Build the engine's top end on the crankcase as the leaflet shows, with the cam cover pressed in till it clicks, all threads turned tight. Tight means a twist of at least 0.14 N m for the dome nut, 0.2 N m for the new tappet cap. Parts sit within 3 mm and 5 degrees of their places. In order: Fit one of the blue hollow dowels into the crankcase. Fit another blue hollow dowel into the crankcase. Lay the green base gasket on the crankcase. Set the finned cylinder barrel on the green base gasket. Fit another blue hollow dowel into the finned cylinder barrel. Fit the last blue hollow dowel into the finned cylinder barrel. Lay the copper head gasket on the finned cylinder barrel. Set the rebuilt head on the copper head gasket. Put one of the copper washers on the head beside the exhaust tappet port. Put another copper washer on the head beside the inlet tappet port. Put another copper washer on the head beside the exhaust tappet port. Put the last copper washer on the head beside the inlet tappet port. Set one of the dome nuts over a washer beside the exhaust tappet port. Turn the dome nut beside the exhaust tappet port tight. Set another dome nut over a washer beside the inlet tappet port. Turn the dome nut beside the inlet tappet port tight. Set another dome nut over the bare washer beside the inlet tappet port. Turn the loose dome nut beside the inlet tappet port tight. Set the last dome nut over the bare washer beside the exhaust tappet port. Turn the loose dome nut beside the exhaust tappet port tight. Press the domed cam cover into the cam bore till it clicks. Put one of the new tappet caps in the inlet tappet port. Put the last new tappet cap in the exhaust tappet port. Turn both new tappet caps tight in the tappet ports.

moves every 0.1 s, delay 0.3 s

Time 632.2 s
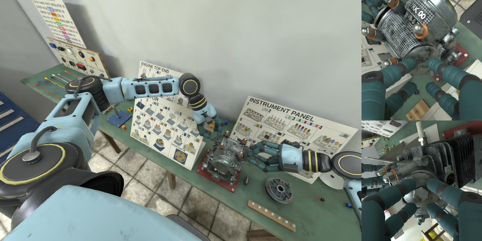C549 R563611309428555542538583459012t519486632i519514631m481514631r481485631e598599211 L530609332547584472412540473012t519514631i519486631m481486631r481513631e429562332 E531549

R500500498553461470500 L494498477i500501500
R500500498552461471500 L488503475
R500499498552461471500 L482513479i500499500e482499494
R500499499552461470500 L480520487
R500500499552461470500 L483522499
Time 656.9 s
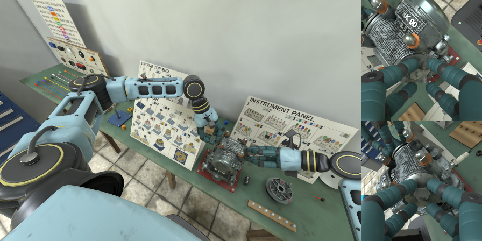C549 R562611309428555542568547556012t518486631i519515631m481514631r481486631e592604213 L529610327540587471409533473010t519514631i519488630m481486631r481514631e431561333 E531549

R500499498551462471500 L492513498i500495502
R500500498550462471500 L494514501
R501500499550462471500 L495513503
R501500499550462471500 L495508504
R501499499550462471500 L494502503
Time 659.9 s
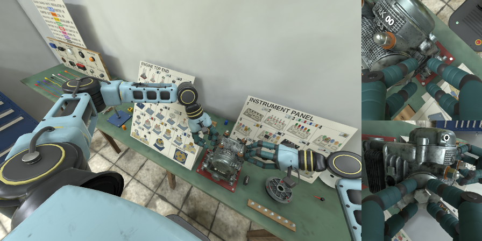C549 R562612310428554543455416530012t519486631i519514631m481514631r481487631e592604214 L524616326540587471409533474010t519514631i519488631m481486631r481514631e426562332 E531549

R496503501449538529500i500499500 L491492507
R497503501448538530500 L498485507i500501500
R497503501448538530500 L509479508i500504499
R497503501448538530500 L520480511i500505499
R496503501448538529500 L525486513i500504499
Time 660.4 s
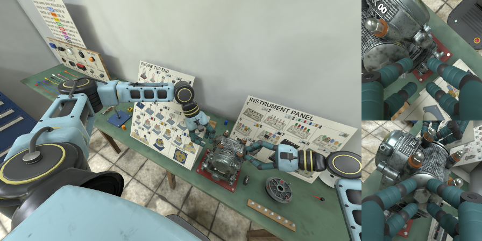C549 R561612310428554543524461589012t519486631i519514631m481514631r481487631e591605214 L521615329540587471409533474017t519514631i519481633m481486631r481514631e424562331 E531549

R496503501448538529500 L524496507
R496502500449538529500i500501500 L518503498
R495502500449538529500 L509505495
R495501501449538529500 L502503496
R496502501449538530500i500502501m500501500e493504504 L498502492
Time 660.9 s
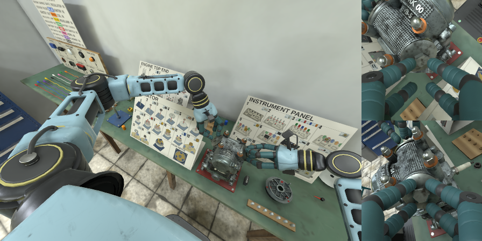C549 R561612310428554542568547556011t519485631i519512631m481513631r481486631e590605215 L530610333539587471409532474013t519514631i519485632m481486631r481514631e432561334 E531549

R496502501449538530500e493505504 L496501488i500497501
R496502502448538529500i500502501e493504504 L494501485i500496502
R496502502449537528500 L492502486i500494502
R496502501457532524500t500501500i500503501r500497501 L491504487
R496502501467525519500i500504501 L490507488i500493503
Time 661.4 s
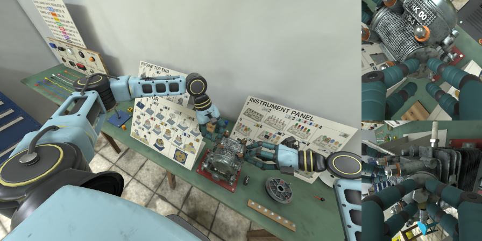C549 R561612310427554543541584465011t519485631i519513631m481514631r481487631e589606215 L531610330540587471409533473008t519514631i519490629m481486631r481514631e433561334 E531549

R496502501480515511500t500502500m500499500 L489510490i500493503
Ri500503501r500495501 L489512491
L489516493i500495502m500506499
Ri500502501 L490518495i500497501m500510498
Rt500502500m500497499r500496501 L491519499m500515497
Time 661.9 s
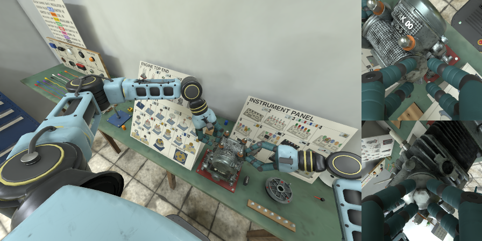C549 R561612310428554543496559419013t518485631i519514631m481516631r481488631e587607215 L527611326541587472410534473013t519514631i519485631m481480632r481514631e429561333 E531549

L494515503i500496502m500509498
Rr500498501 L494510504m500502500e499499500
Rt500503500i500501501m500497500r500499501 L493504504m500499500
Rm500497500r500500501 L491498504
L491492506m500498500
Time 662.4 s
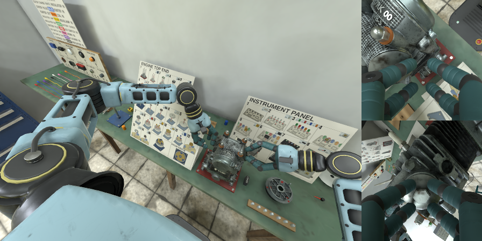C549 R561612310428554543495558419013t518485631i519515631m481515631r481484631e587607215 L524617327540587471410533473012t519514631i519486631m481488631r481514631e426563332 E531549

Rr500501500 L498484507i500501499
Rt500503499 L507480506i500503499
Rr500502500 L509484504
Ri500501500
Rt501503498i500500499r500502499 Li500502499
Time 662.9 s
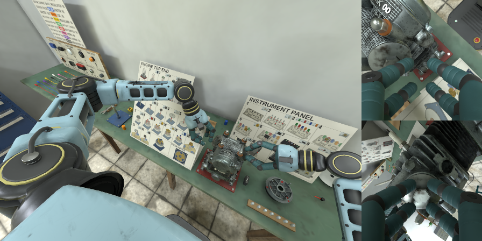C549 R561612310428554543495558419013t518486632i519515632m481514631r481484632e587607215 L522613329540587471409533474015t519514631i519483632m481486631r481514631e424561331 E531549

Rr500503499
Rt501501499m500499499
Rt500498501r500504499 L500499501
R498500500500499499500i500499500r500505499 L509496506
R500499498504496497500 L518494511
R501498498515488491500t499498500m500500501 L521498507
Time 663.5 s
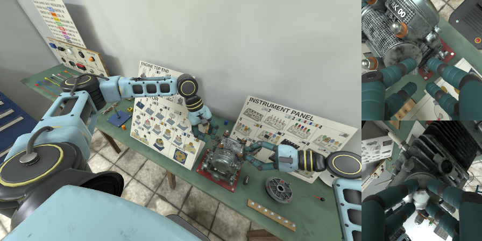C549 R561612310427554543495558419010t519489630i519515631m481513631r481483632e587607215 L524610330540587471409532474012t519514631i519486631m481486631r481514631e426560332 E531549

R502498497528479484500m500501501r500504499 L518504498
R502498497539471477500t500499500r500501499 L511505494
R501498497546466474500r500499500 L504502494
R500499498549464472500 L499500492i500498501
R500500499550463472500r500498501 L497499487i500497502
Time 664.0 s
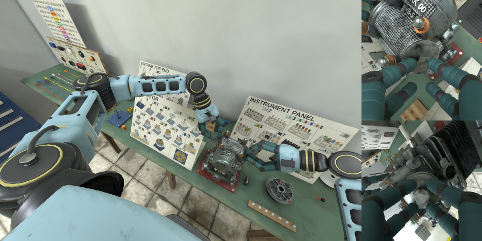C549 R562612309427554542516574434011t518486631i519514631m481513631r481488631e588607214 L531610332539587471409532474011t519514631i519487630m481486631r481514631e434561333 E531549

R501500499550463472500 L495500485i500496502
R501500498550463472500 L493501484
R501499498550463471500 L492504485i500494503
R500499498550463471500 L491506487
R500500499550463472500 L490509490i500494503
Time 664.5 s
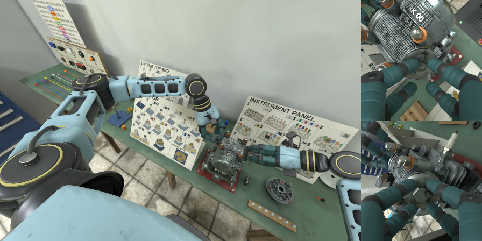C549 R562612309427554542566573520012t519486631i519514631m481514631r481486631e590606214 L530610328540587471409533473009t519514631i519489630m481486631r481514631e433561333 E531549

R500500499549463472500 L491511492
R500501499546466474500 L491513495
R499501500541470477500 L492513497i500495502
R496503501528479484500 L494514500e497500499
R494504502513490492500 L495513503i500495502
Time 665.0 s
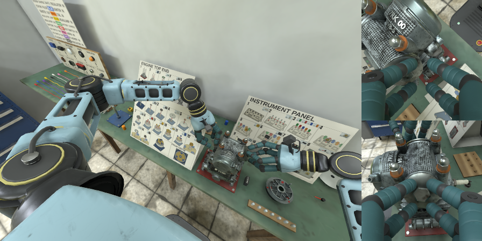C549 R562612309428554542550500586012t519486631i519514631m481514631r481486631e591605213 L526613325540587471410533473011t519514631i519487631m481486631r481514631e429562332 E531549

R493504502498501501500m500501500 L495508504
R492505503487510508500 L494502505
R492505503479515512500 L491497506i500493502
R493504503474519515500 L490493508i500494501
R493504503472520516500i500501501r500498500 L497485509i500497500
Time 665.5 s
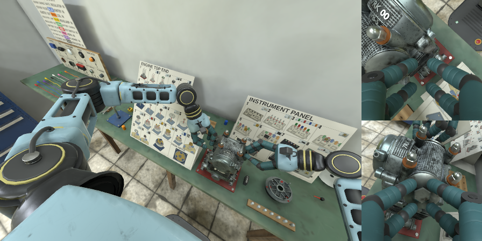C549 R561612311428554543529468590012t519486631i519514631m481514631r481487631e590605215 L523617327540587471409533474011t519514631i519487631m481486631r481514631e425562332 E531549

R492504503471521516500 L507480509i500503499
R492504503471521516500t500503499i500498500m500495498r500503499 L519480511
R493504503471521516500t500508497i500492497m500487495r500510496 L524486513i500504499
R493504503471520516500t500513495i500486494m500479492r500517493 L522496508
R493504504471521516500t501517493i500481490m500477489r500521489 L517504500
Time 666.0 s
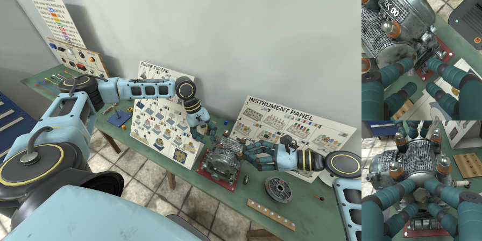C548 R561612311428554543557511582010t518484631i519511630m481516631r481487630e589606215 L523611330540587471409532474015t519514631i519483632m481486631r481514631e425561333 E531549

R493504503471521515500t501514494i500484492m500484492r500515492 L509506497
R494504503471521515500t501510496i500493496m500488494r500511494 L502504497
R494504504471521516500t500507498i500498499m500491496r500507496 L498502494
R494504503471521516500t500505500i500500501m500494498r500505498 L495501489i500496502
R493504503472521516500t500504500i500501501m500495498r500503499 L493502486i500495502
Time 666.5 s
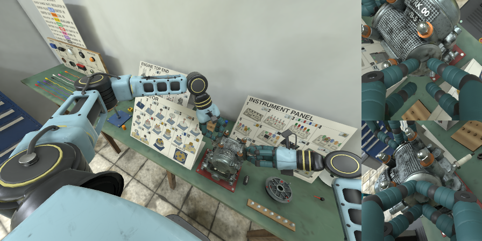C548 R561613311427554543569555548000t518490628i519500625m481506628r481495628e589606216 L532610332540587471409533473009t519514631i519489630m481486631r481514631e434561335 E531549

R494504503471521515500t501504500i500501501m500496499r500503499 L491503486
R494505504471521515500t501503500i500503502m500497500r500501500 L490505488i500493503
R495505504471520515500t501502500i500506502m500499500r500499500 L490507490i500492503
R494505503476517513500t501501501i500508504m500501501r500497501e493504504 L489510492i500492503
R493505503481513510500t501501500m500502501r500496501 L488512493i500492503m500503500
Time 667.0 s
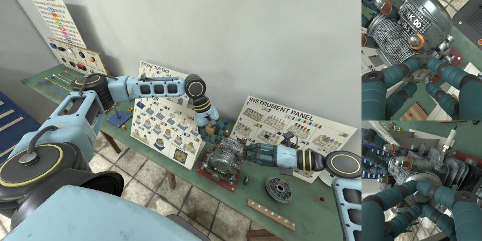C548 R561612311427553543559581499000t518489629i519501626m481507628r481494628e588607216 L530610328540587471409533473008t519514631i519489630m481486631r481514631e432561335 E531549

R493505502488508506500t501500501i500505502m500502501 L488515494m500507499
R493505503m500502501r500497501 L489519496m500512498
Ri500505501m500502501r500497501 L490522500m500517497
Ri500504502r500499501 L492522502m500521496
Rt501501500i500502501m500500501 L494511505i500496502m500508498
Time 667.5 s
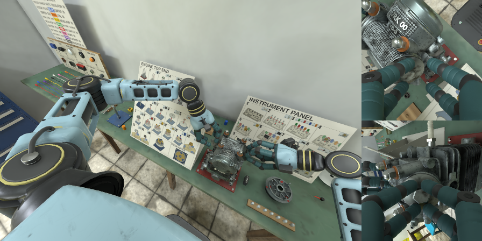C548 R561612311427553543541584465003t518487630i519507629m481509629r481491629e587608216 L526612326542587473410535473015t519514631i519483632m481473633r481514631e427561333 E531549

Rt501503499i500499500m500498499r500502499 L493504504m500499500
Rt501503500m500498500 L491498505
Rm500499500 L490493507i500496502
Rt501504499i500498499m500497499r500504499 L497485508i500501500e502491502
Rt501505499i500497499m500496499r500504499 L508480509i500503499
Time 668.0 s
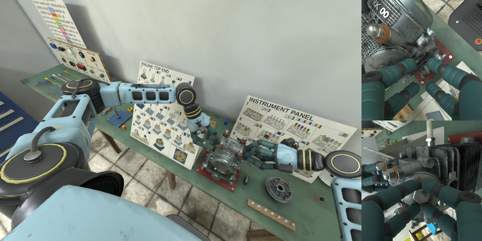C548 R561612311427553543541584465005t518487630i519508629m481509629r481490630e587608217 L523617328540587471409533473014t519514631i519484632m481489631r481514631e425563332 E531549

Rt501504499i500499500m500497499r500502500 L519481511m500499500
Rm500498499 L524487514
Rt501502500i500502501m500499500r500498501 L522496508i500502499
Ri500503501m500500501r500497501 L517504500
Rt501501501i500504502m500501501 L509506497
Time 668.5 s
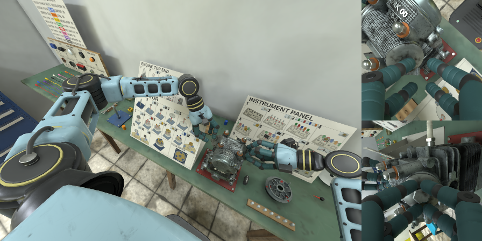C548 R561612311427553543541584465003t518487630i519506628m481509629r481494628e587608217 L526610331539587471409532474013t519514631i519485632m481487631r481514631e427560333 E531549

Rr500497501 L502504497
L498503494i500497502
Ri500504502m500502501r500498501 L495501489i500496502
Rt501500501r500498501 L493502486i500495503
Ri500505502m500503501r500497501 L491503486i500493503
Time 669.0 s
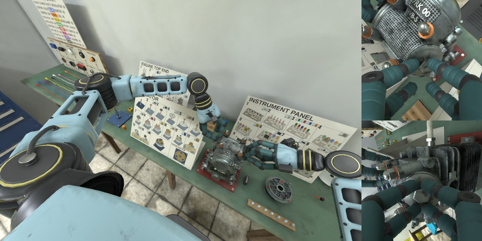C548 R561612311427553543541584465003t518488630i519507629m481509629r481491629e587608217 L532610332540587471409533473008t519514631i519490629m481486631r481514631e434561335 E531549

L490505488i500492504
Rt501499501 L489507490i500491503
L489510492i500491503
Ri500505502 L488513492i500492503m500504499
L488517494m500508499
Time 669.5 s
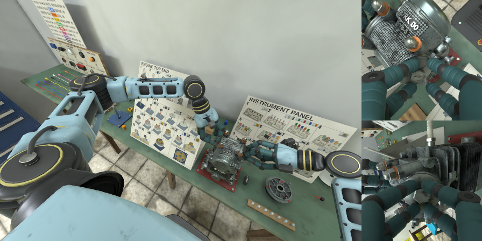C548 R561612311427553543541584465003t518488630i519507629m481509629r481490630e587608216 L529610327540587472409533473009t519514631i519489630m481484631r481514631e431561334 E531549

L489520496m500513497
L491519500m500516497
L493518502m500518496
L494511504m500505499
Ri500505502 L494504504i500494502m500498500
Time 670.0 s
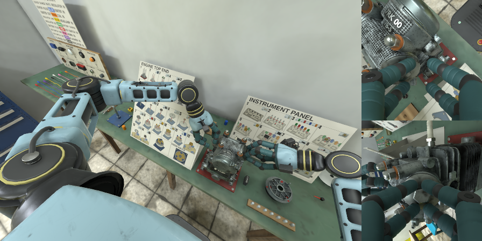C548 R561612311427553543541584465004t518488630i519507629m481509629r481490630e587608216 L525614326541587472410534473012t519514631i519486631m481480632r481514631e427562333 E531549

L491498506
Rr500498501 L490493508
L497486509i500498501e499492501
Rt501501500i500503501m500501501r500499500 L506480508i500503499e510490505
L508484505i500504499
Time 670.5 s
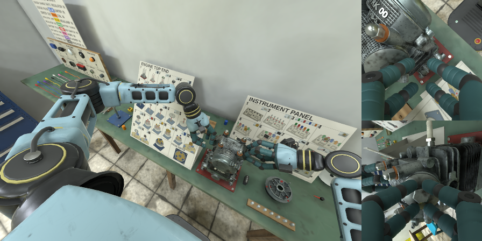C548 R561612311427553543541584465005t518487630i519508629m481510629r481489630e586608217 L522616328540587471409533474015t519514631i519482633m481487631r481514631e425563332 E531549

L504492503i500504498
Rt501502500i500501501m500499500r500502500
Rt501504499i500498499m500496498r500505498
Rt501505499i500497499m500495498r500506498
hold
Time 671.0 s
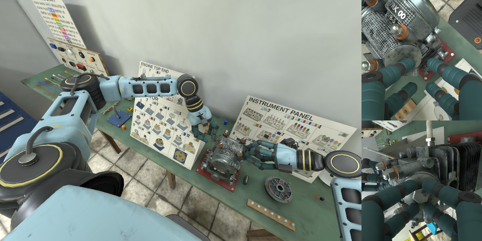C548 R561612311427553543541584465005t518487630i519508629m481510630r481489630e586608217 L524610330539587471409532474013t519514631i519485631m481486631r481514631e426560333 E531549

Ri500496499
L498501502
hold
Rt501504499i500498499m500499500r500501500 L498501502
Rm500500501r500500501
Rt501503499i500499500
Rt501503500
hold
R493505503497502500500m500501500r500499500 L504498505
R493505503495503502500t500502500i500501500m500502500r500498500 L513495511
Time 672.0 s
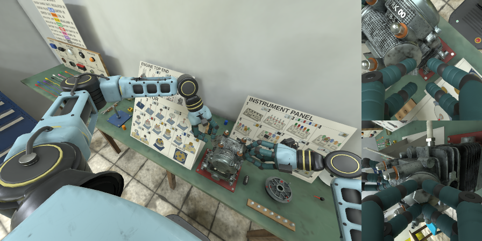C548 R561612311427553543541584465005t518487630i519508629m481507629r481493629e587608217 L524611330540587471409532474012t519514631i519486631m481486631r481514631e426560333 E531549

R493505503491506504500t500501500i500502501m500503501r500497501 L520496511
R494505503487508506500i500503501m500503501r500497501 L519502503
R494505503484510508500t501502500i500501501m500501501r500499501 L513506497
R493505503482511509500t501505499i500497499m500497499r500503499
R493505503482512509500t501507498i500495498m500494498r500505498 L500502496
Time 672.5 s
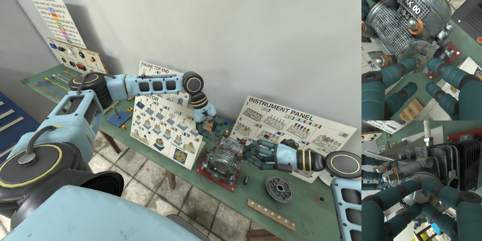C548 R561612311427553544536583458005t517487630i519508629m481508629r481492629e586608216 L529610333539587471409532474012t519514631i519486631m481486631r481514631e431560334 E531549

R493505503482512509500 L497501491i500497502
R493505503484511508500i500497499m500494498r500502499 L494501487
R492504503487509507500t501505499i500499500 L492502486i500494504
R493504503491506505500t501504499i500501501m500496499r500499500 L490504487
Rt501503500i500502501r500498501 L489506488i500492504
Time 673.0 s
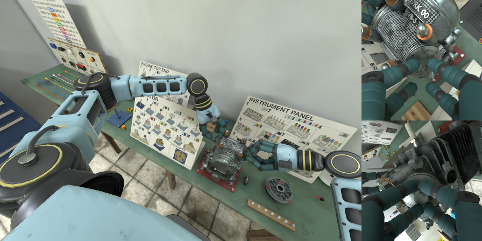C549 R561613311427554543516574435001t518488630i519504627m481510629r481495628e586608216 L531610331540587471409533473008t519514631i519490629m481486631r481514631e434561335 E531549

Ri500503501m500497500r500498501 L489509490i500491504
R493505502 L489511492i500491503
Ri500502501 L489512495i500491503
Rt501502500i500502501m500498500r500498501 L490514498i500490503
Rt501501500i500502501m500499500 L492515500
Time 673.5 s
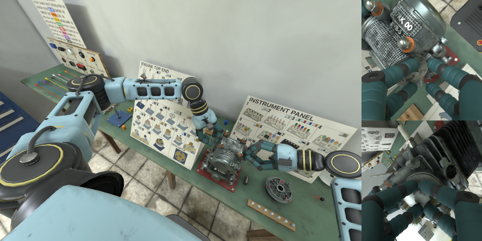C549 R561612311427553543508569428001t518488629i519505628m481510629r481494628e586608217 L528612326540587471409533473009t519514631i519489630m481486631r481514631e430561334 E531549

Ri500503501m500500501r500497501 L493515503i500491503
Rr500497501 L494511506i500490503
Ri500502501r500498500 L493506506
Rt501503500i500500501m500498500r500501500 L492500507
Ri500499500 L489495508
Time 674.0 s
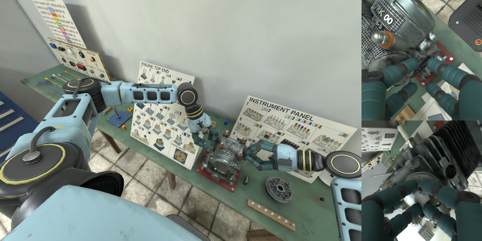C548 R561612311428553543508569428003t518487630i519507628m481509629r481493629e586608217 L524617326540587471409533474010t519514631i519488631m481486631r481514631e426563333 E531549

Rt501505499i500498499m500496499r500503499 L493489509
Rt501504499m500497499 L502482508i500502499
Rt501503500i500501500m500499500r500499500 L514480510i500506498
Rt500502500i500503501m500501500r500498501 L522483513i500507498e524493509
Rr500497501 L524491511
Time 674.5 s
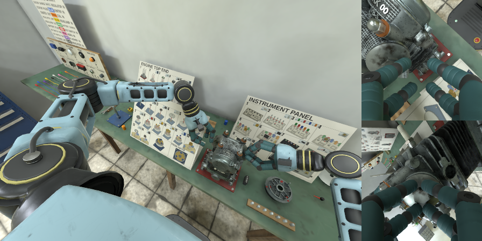C548 R561612311427553543508569428003t518487630i519507629m481509629r481493629e586608217 L521615329540587471409533474019t519514631i519479633m481486631r481514631e424562332 E531549

L520500503
Rt501502500i500500501m500499500r500500501 L513505497
Rt501504500i500498500m500497500r500502500
R493505502498500500500t501504499i500497499m500495499r500503499 L500503495
Rm500496499r500502499 L497501491
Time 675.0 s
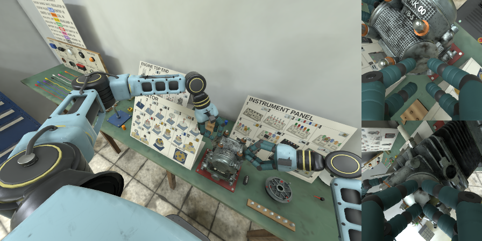C548 R561612311427553543508569428004t518488630i519508628m481509629r481492629e585608217 L531610332539587471409532474012t519514631i519486631m481486631r481514631e433560335 E531549

Rt501502500i500499500m500498500r500500499 L494501487i500496502
Rt501501500i500502501m500500501r500498501 L492502485i500495502
R493505503i500504501r500497501 L490504485
Ri500503501 L489507487i500494503
L489509490i500494503
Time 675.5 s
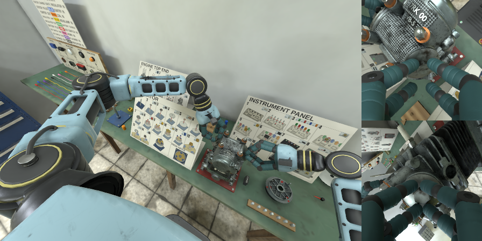C549 R561612311428554543508569428002t518488630i519506628m481509629r481493628e586608216 L531610330540587471409533473009t519514631i519489630m481486631r481514631e433560335 E531549

Rt501503500i500500501m500499500r500500501 L489512493i500494503
Ri500498499m500497499r500502499 L489514495i500494503
Rt501504499 L489516498
Ri500499500m500498500 L491516502
Rt500502500i500501500m500499500r500499500 L492516506i500493503
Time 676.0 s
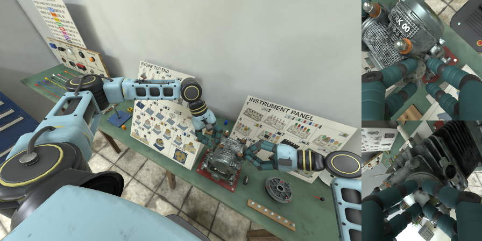C548 R561612311428554543508569428004t518488630i519508629m481509629r481492629e586608217 L527612326540587471409533473010t519514631i519487630m481486631r481514631e429561334 E531549

Rt500503500i500500501r500500501 L493513507i500492503
Rm500498500r500501500 L493506507i500491503
Rt501504500i500499500m500497500 L491500507
Rt501503500m500498500 L489495508
Rt501502500i500502500m500499500r500499500 L493489508i500493502
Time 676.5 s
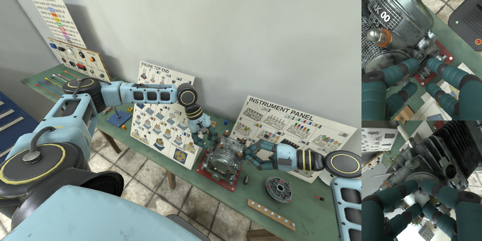C548 R561612311428554543508569428003t518488630i519507628m481508629r481493629e586608217 L524617327540587471409533474010t519514631i519488631m481486631r481514631e426563333 E531549

Rt501501500i500503501m500501500r500497501 L502482508i500501499
Ri500504501m500502501 L514480510i500505498
Rt500500501r500497501 L522483514
Rm500502501 L524491512e525496508
Ri500502501m500501501r500498501 L520500504i500502499
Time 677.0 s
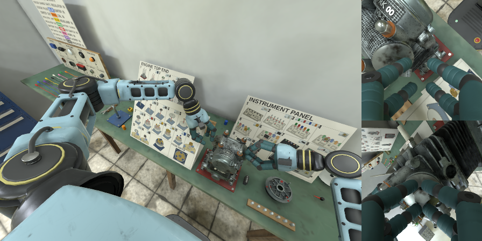C548 R561612311428554543508569428003t518488630i519507629m481509629r481492629e586608217 L524612330540587471409533474016t519514631i519482633m481486631r481514631e426561333 E531549

L513505497
L505505497
L500503495
Ri500502501m500502501r500498501 L497501490
Rr500497501 L494501486i500497503
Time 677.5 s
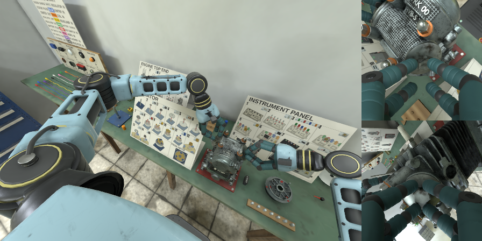C548 R561612311428554543508569428005t518488630i519509629m481509629r481492629e586608217 L532610332540587471409532473010t519514631i519488630m481486631r481514631e434560335 E531549

Ri500503501m500503501 L492502485i500496503
Rt501499501 L490504486
L489507487i500494503
Ri500502501 L489510490
Rt501500501i500501501m500501501r500499501 L489512492i500494503
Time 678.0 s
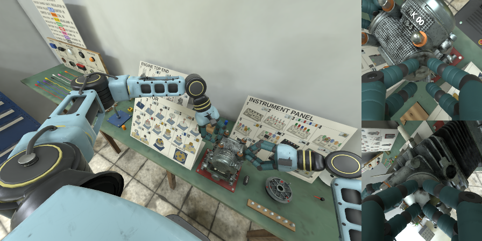C548 R561612311428554544508569428005t518488630i519509629m481509629r481491629e586608217 L530610328540587471409533473009t519514631i519489630m481486631r481514631e431560334 E531549

Rt501501500 L489514495i500494503
Ri500500501 L490515498i500493503
L491516502
Rt501500501i500502501 L492516506i500492503
Rm500502501r500498501 L492513507
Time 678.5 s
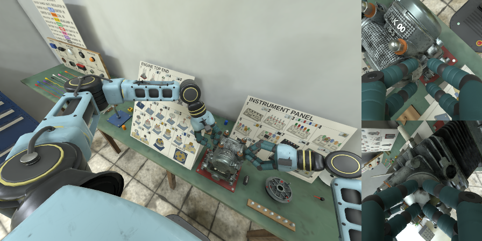C548 R561612311428554544508569428005t518488630i519509629m481509629r481491629e586608217 L526613325540587471409533473010t519514631i519488630m481486631r481514631e428561333 E531549

Ri500503501m500503501 L493506507i500490504
Rr500497501 L491500507i500490503
Rt501499500 L489495508
Ri500503501 L493489509
Rt501499501m500504502 L502482508i500501499
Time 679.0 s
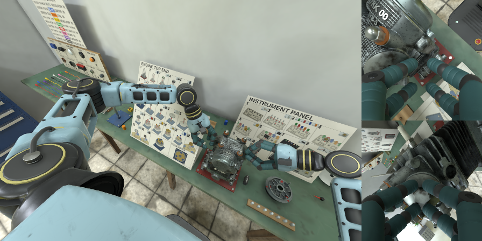C548 R561612311428554544508569428005t518488630i519509629m481509629r481491629e586608217 L523617328540587471409533474012t519514631i519486632m481486631r481514631e425563332 E531549

Rt500501501i500501501m500502501r500499501 L508482506i500505498
Rt500504499i500497499m500497499r500504499 L507488504i500506498
Rt500506498i500493497m500493497r500507497
Rt500504499i500495499m500495499r500505498 Li500503499
Ri500498500m500497500r500503499
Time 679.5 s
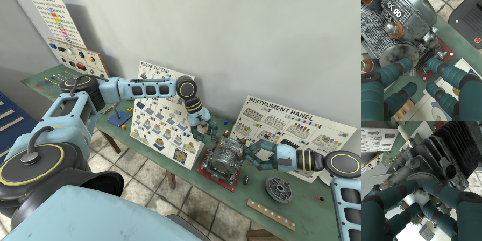C548 R561612311428553543508569428005t518488630i519509629m481509629r481491629e586608217 L523611330540587471409532474016t519514631i519482632m481486631r481514631e425561333 E531549

Rt500502500i500502501m500499500
R494504501t501500501i500505502m500502501r500498501 L498500501499501497500
R497502500t501489502i500516503m500514503r500486503 L499501501498502493500
R500500498501498498500t500478502i500528503m500527503r500474503 L500501500497503487500
R505496495506494496500t500474501i500530502m500530502r500471502 L502501499496504481500e485506493
R510491493515488491500t500480500i500525501m500524501r500471501 L503500498495505477500
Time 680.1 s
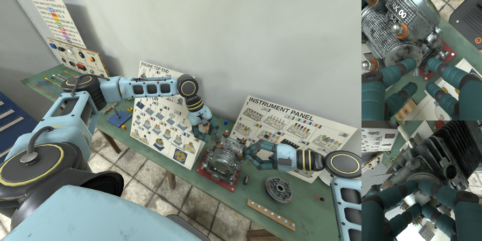C548 R561612311428553543508569428001t518488629i519505628m481507628r481493628e585608217 L524611330540587471409533474012t519514631i519486631m481486631r481514631e426561333 E531549

R516487489525481485500t500491500i500513500m500512500r500485500 L504500497495505475500
R522483486531477482500t500497500i500505500r500494500 L505501497495503477500
R528479482531476482500r500501500 L506502497493500480500
R528478482527480485500r500501500 L507503497490496488500
R524482485521484488500r500501500 L508505495487492497500
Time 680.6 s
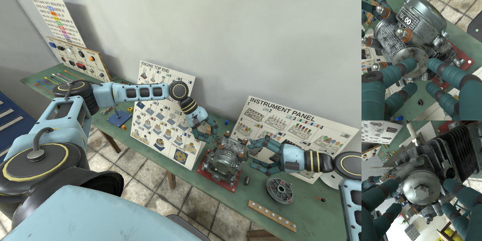C549 R565610308428554543524578441059t518462631i519537631m481537631r481462631e589607214 L526610329560571462420555477012t519514631i519486631m481486631r481514631e420564328 E531549

R517488490514490492500 L508506494488491502500
R509494494 L508506494
R503497497502498499500 L507505495
L505504495500500500500m500499501
L505504495504503499500
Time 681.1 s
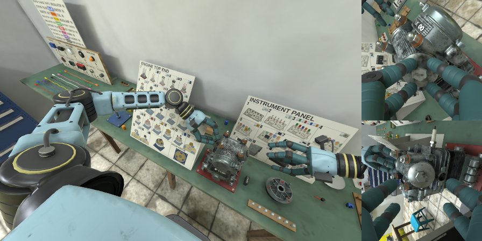C549 R575602302428554543553583484060t518462631i519538631m481538631r481461631e594603211 L530612327572554457431562463012t519514631i519486631m481486631r481514631e418569327 E531549

L505504496508507496500
L505504496512510494500
L505504495515512492500t499500500
L505503494517512492500
L505503494517513491500m500497502
